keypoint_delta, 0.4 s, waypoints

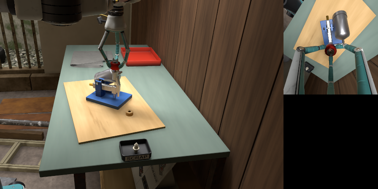R -91 366 968, 0 100 0, 89 0 46, 35, tips 0 -25 199, 21 12 199, -20 12 199. Camera 562, 3 46 89, 100 -5 0

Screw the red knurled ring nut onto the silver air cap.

R500505500508499530490500470t500519495i475484490m524486491
